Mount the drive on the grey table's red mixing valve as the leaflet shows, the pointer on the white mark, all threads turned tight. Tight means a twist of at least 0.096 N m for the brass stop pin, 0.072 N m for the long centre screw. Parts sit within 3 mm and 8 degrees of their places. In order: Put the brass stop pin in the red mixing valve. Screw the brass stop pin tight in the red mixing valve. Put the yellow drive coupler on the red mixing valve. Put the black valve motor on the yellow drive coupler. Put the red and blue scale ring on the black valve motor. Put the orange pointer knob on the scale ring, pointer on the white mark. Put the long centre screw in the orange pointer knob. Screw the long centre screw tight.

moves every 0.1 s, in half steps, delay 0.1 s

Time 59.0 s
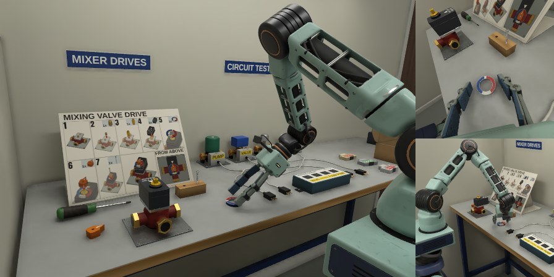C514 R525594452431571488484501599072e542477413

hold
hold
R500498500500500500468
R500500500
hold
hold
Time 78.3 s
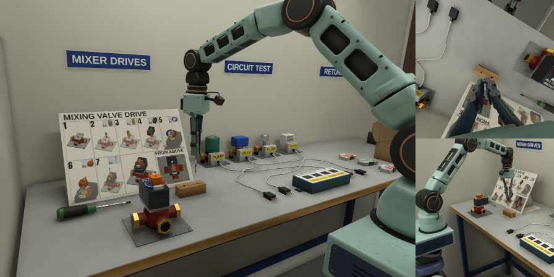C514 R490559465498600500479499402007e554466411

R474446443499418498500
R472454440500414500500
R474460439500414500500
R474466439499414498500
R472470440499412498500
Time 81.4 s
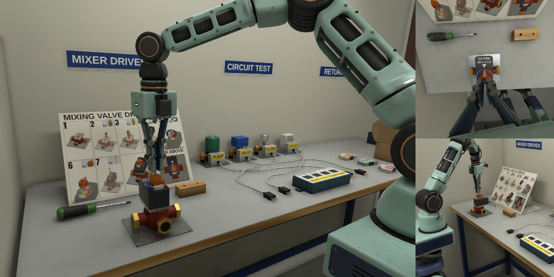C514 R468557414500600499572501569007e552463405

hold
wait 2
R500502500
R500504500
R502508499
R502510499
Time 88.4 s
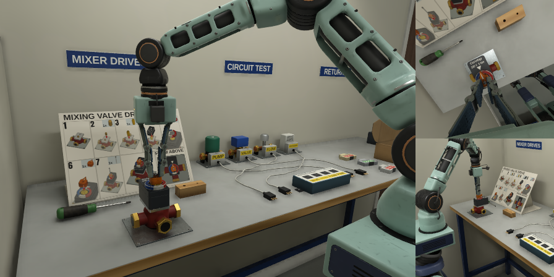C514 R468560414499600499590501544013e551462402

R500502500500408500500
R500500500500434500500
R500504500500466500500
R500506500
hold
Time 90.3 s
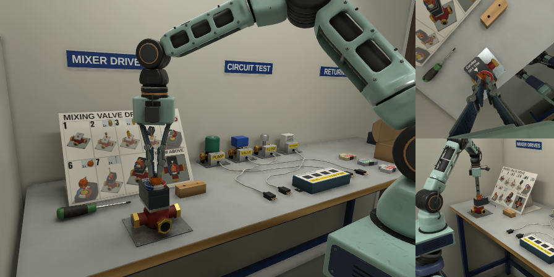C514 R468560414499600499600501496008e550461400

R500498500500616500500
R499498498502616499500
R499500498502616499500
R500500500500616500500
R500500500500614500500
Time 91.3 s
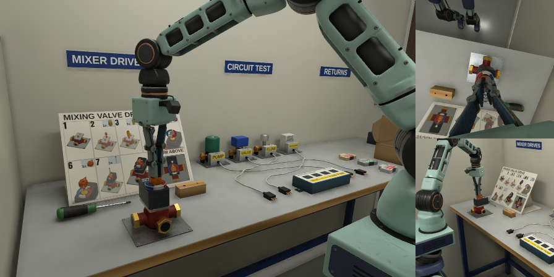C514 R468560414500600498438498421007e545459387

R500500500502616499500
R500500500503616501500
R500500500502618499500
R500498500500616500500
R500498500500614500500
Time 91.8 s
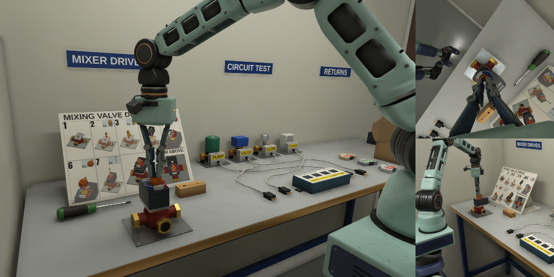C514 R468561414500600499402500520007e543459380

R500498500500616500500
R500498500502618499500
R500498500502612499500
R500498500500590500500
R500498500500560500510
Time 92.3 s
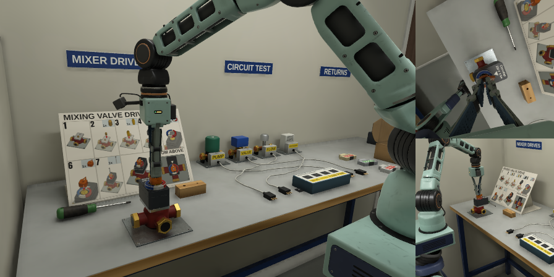C514 R468561414500600499470501595007e539460374

R500496500502510499506
R500496500500460500500
R500496500500420500500
R503498501500394500500
R500500500500384500500
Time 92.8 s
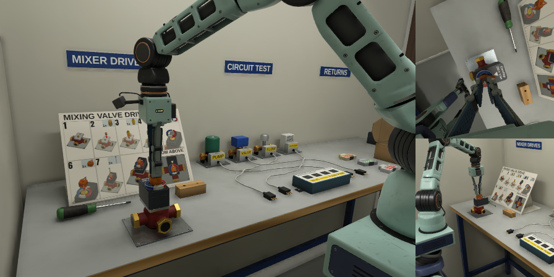C514 R468560414500600499437501578013e541460375

R501502502500384500500
R500502500500382500500
R500500500500384500500
R500498500500382500500
R500500500499382498500
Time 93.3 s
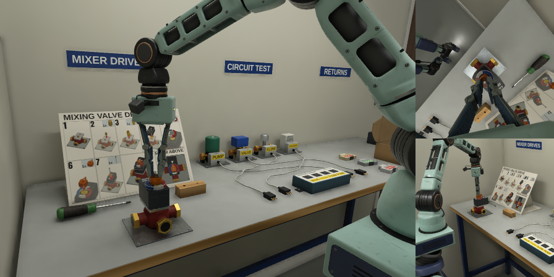C514 R468560414499600500401499490013e543459380

R500500500499384498500
R500500500500384500500
R500500500498382501500
R500500500500384500500
R500500500500384500500
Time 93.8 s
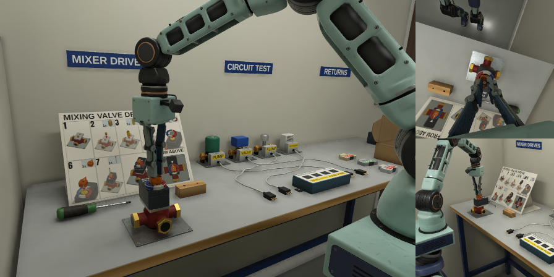C514 R468560414499600499465499406014e546459387

R500500500499382498500
R501500502499384498500
R500502500500384500500
R502502499500382500500
R500500500500384500500
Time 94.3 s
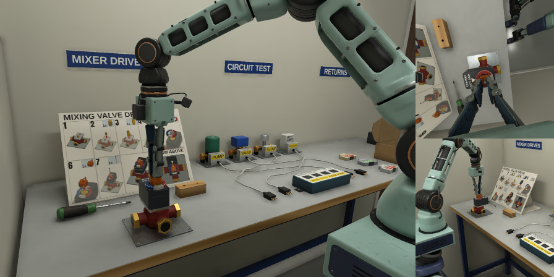C514 R468560414499600499569500428013e548460394

R500500500500384500500
R500500500500384500500
R499500498500384500500e505506520
R500500500499386498500
R500500500499408498500
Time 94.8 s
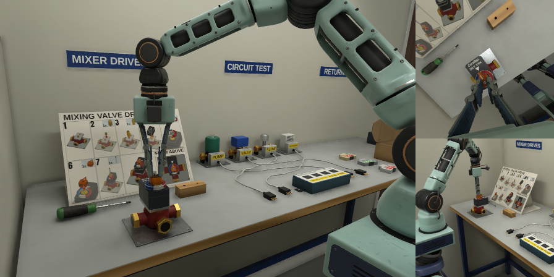C514 R468560414499600499596501529014e551462401

R500500500500434500500
R500502500500466500500
hold
hold
R500500500
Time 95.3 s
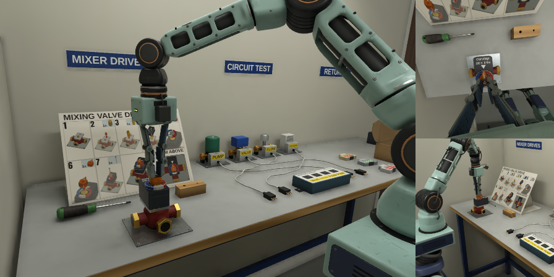C514 R468560414500600499576501565013e551463405

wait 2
R500500500498524501486
R500500500499552503500
R500500500501582502500
R499500498500606500500
R499500498499614498500
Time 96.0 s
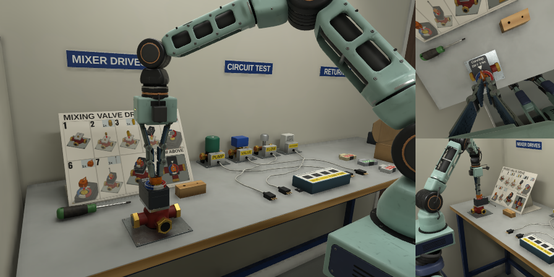C514 R468560414499600499594502533008e551462402

R499500498500616500500
R499500498500618500500
R499500498500618500500
R499500498500618500500
R499500498500616500500
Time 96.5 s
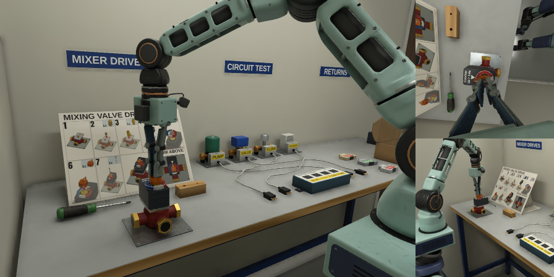C514 R468560414499600499572500430007e549460395

R499500498500616500500
R499500498500618500500
R499500498500618500500
R499500498500618500500
R499500498498616501500
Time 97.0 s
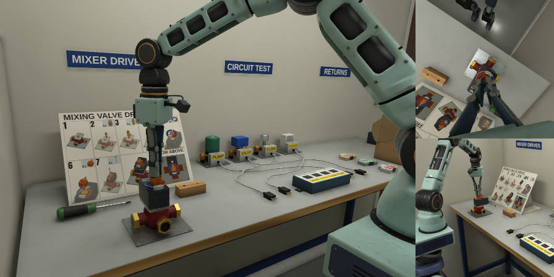C514 R468560414499600499470499405007e546459388

R500500500498616501500
R500500500500616500500
R500500500500618500500
R500500500500616500500
R500500500500618500500
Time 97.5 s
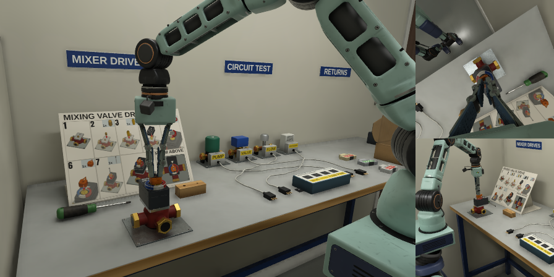C514 R468560414499600499401499485007e544458381

R500500500500618500500
R500500500500616500500
R500500500500616500500
R500500500500614500500
R500500500500592500500
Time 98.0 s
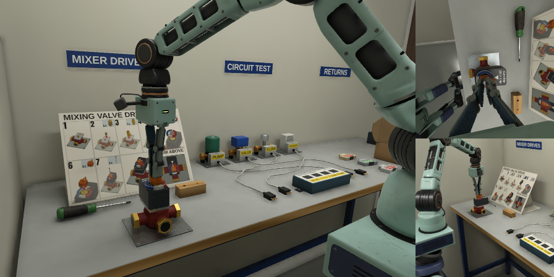C514 R468561414499600499443500582007e541459375

R500498500500562500510
R500498500500510500506
R500498500500462500500
R501498502500420500500
R500500500500394500500
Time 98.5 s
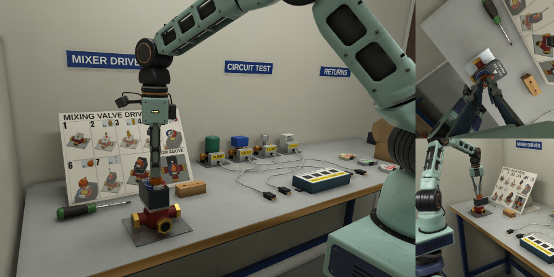C514 R468560414499600499473501596014e540460373

R500500500500386500500
R500500500500384500500
R500500500500382500500
R500500500500384500500
R500500500500384500500
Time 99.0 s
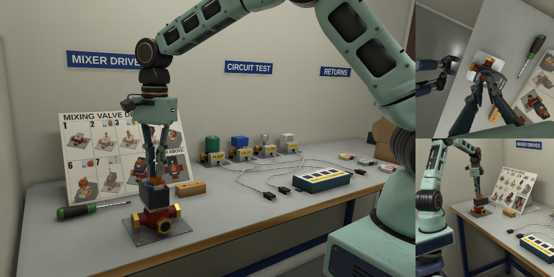C514 R468560414499600499403500522014e543459379

R500500500500382500500
R500500500500382500500
R500500500500384500500
R500500500500384500500
R500500500500384500500
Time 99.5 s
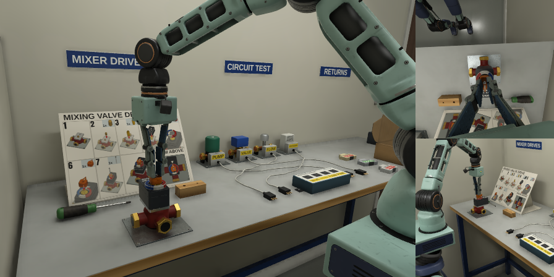C514 R468560414499600499437499423014e545459386

R500500500500384500500
R500500500500382500500e506502517
R500500500500382500500
R499500498500384500500
R500500500500384500500
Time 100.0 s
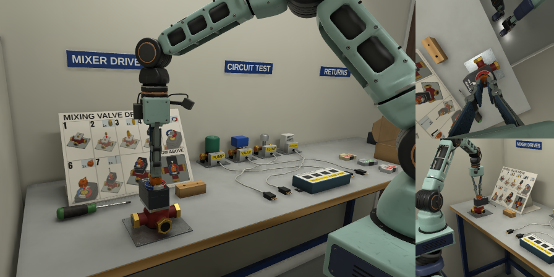C514 R468560414499600499541499409014e548459392

R500500500500382500500
R500500500500382500500
R500500500500386500500
R500500500500382500500
R500500500500386500500
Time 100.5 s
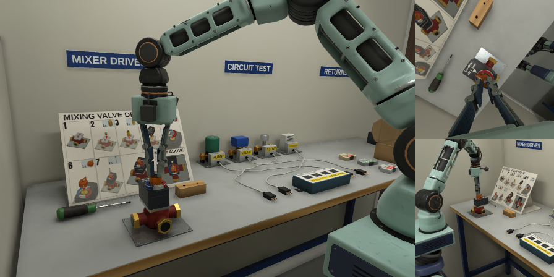C514 R468560414499600499600501496014e550461399

R500500500500410500500
R500500500500434500500
R500502500500466500500
R500504500500488500500
hold
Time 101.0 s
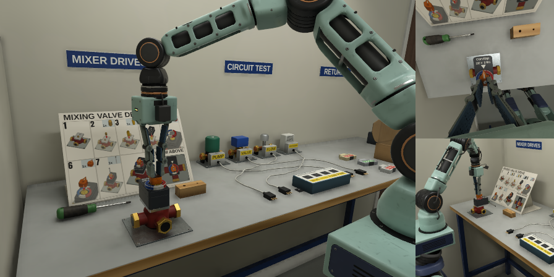C514 R468560414499600499576501565014e552463404

hold
hold
R500500500500526500486
R500500500500554500500
R500500500500582500500
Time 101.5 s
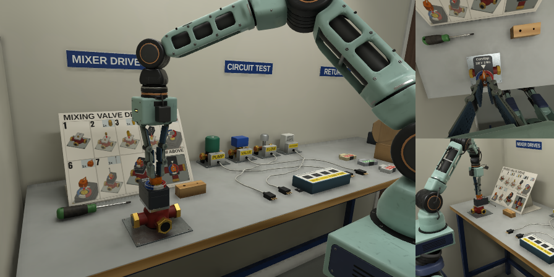C514 R468560414499600499580501560011e551463404

R498500501500604500500
R500500500500614500500
R500498500500616500500
R500498500500616500500
R500498500500618500500
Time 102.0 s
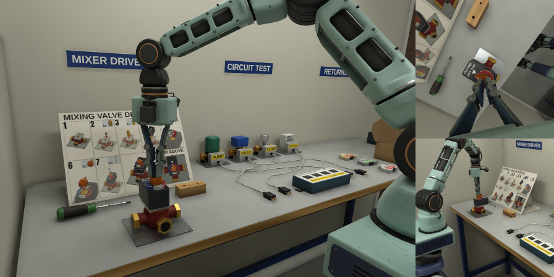C514 R468560414499600498595500469007e550460398

R500498500500618500500
R500498500500618500500
R500498500500618500500
R500498500500616500500
R500498500499616498500
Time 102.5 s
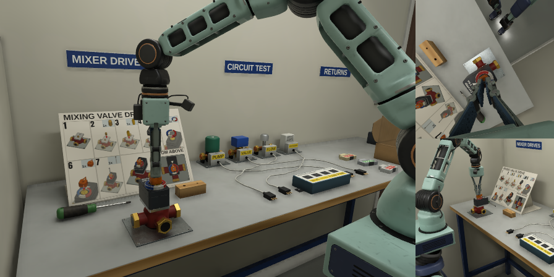C514 R468560414499600499514499401007e547459390

R499498498499616498500
R499498498500618500500
R499498498500616500500
R499498498500616500500
R499498498500618500500
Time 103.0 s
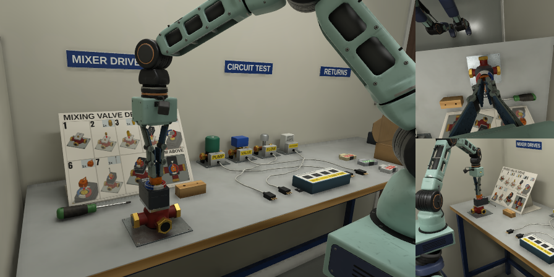C514 R468561414499600499418499443007e544459384

R499498498500616500500
R499498498500618500500
R499498498500616500500
R499498498500616500500
R499498498500618500500
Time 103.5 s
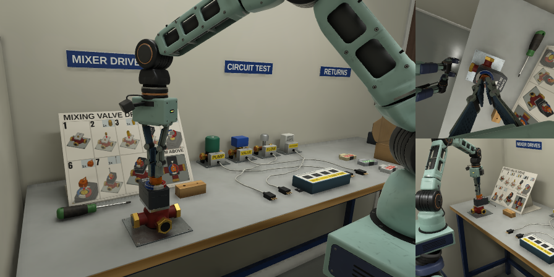C514 R468561414499600499412500548007e542459378

R499498498500612500500
R499498498500590500500
R499498498500562500510
R499496498500512500506
R500498500500462500500
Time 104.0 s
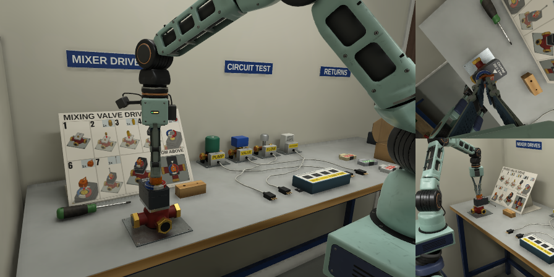C514 R468561414499600499485501599009e539460372

R502500503500420500500
R501500502500392500500
R500500500500382500500
R500500500502382499500
R500500500500382500500
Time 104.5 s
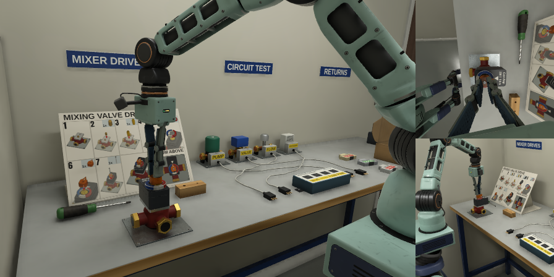C514 R468560414499600499422500562013e541459377

R500500500500384500500
R501500502500384500500
R500500500500382500500
R500500500500382500500
R500500500500386500500
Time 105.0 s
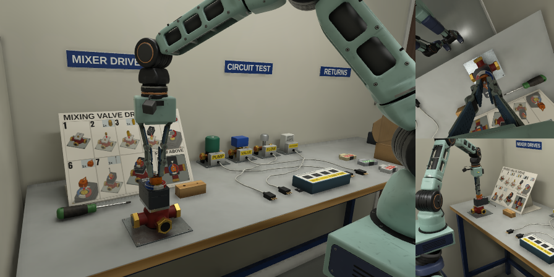C514 R468560414499600499410499457013e544458383

R500500500500384500500
R500500500500384500500
R500500500500384500500e506502517
R500500500500382500500
R500500500500382500500
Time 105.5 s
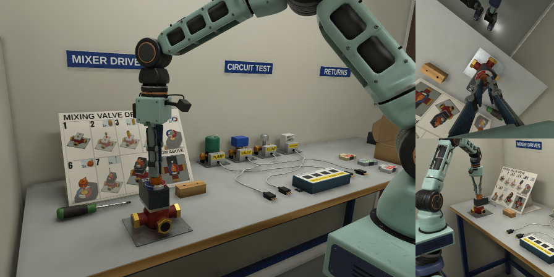C514 R468560414499600499498499400013e547459389

R500500500500384500500
R500500500500384500500
R500500500500384500500
R500500500500382500500
R500500500500384500500
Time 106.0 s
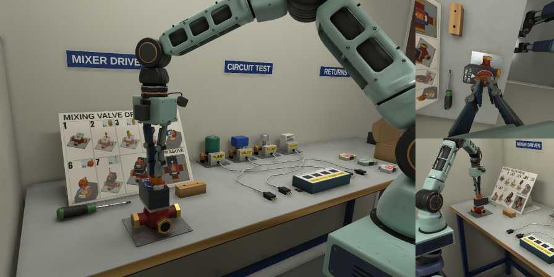C514 R468560414499600499589500454013e549460396

R500500500500382500500
R500502500500386500500
R500500500500408500500
R500500500500436500500
R499502498500466500500
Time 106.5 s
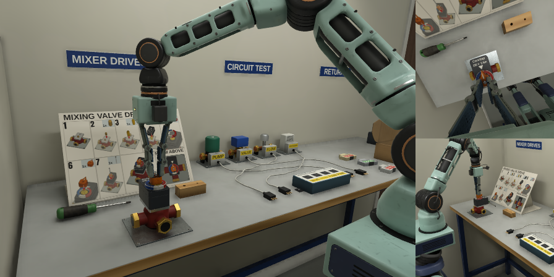C514 R468560414499600499585501553013e551463403

R500504500500488500500
hold
hold
R500500500500526500486
R500500500500554500500
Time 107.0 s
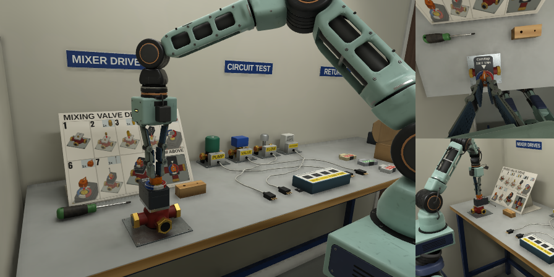C514 R468560414499600499575501566013e551463405

R500500500500582500500
R499500498500602500500
R499500498500614500500
R499500498500616500500
R499500498500616500500
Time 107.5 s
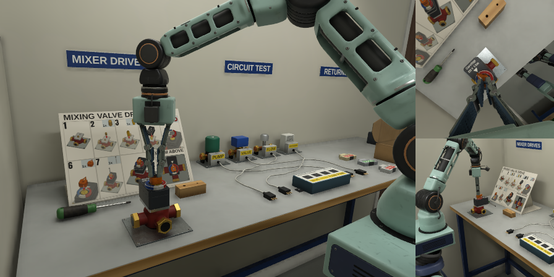C514 R468560414499600498600501492007e550461399

R499500498500616500500
R499500498500614500500
R499500498500614500500
R499500498500616500500
R499500498500616500500
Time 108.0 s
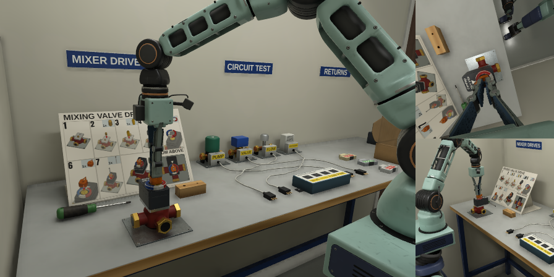C514 R468560414499600499538499408007e548459392

R499500498500614500500
R499500498500614500500
R499500498500616500500
R499500498500616500500
R499500498500616500500
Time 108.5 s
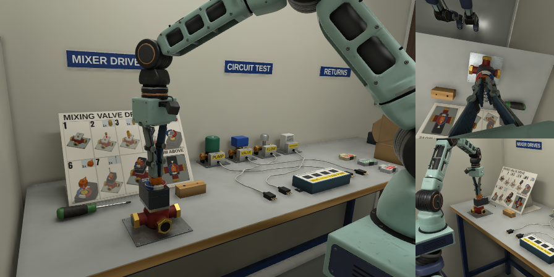C514 R468561414499600499435499424007e545458385

R499498498498616501500
R500498500498616501500
R500498500500612500500
R499498498500596500500
R500498500500580500500
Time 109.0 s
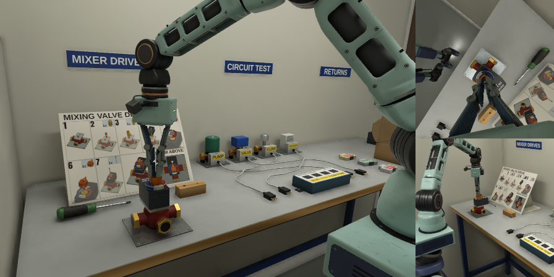C514 R468561414499600499403500523007e542459379

R500498500500572500500
R500498500500572500500
R500498500500572500500
R500498500500570500500
R500498500500556500500
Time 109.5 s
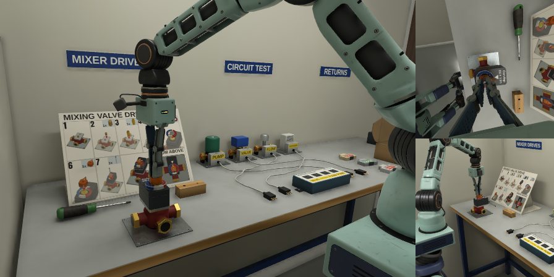C514 R468561414499600499442501582007e540460375

R500498500500538500500
R500498500500526500500
R500498500500516500500
R500498500500508500500
hold
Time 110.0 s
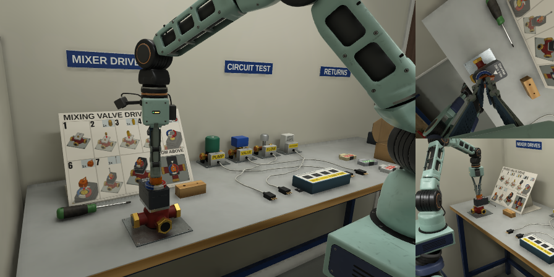C514 R468561414499600499474501596008e539460373

hold
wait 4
R502498499500500500510
R502498499500500500505
hold
R500500500
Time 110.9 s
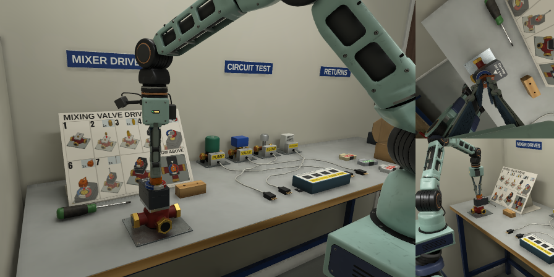C514 R468560414499600499475501597018e539460373

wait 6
R500502500
hold
hold
hold
R500498500500476500500
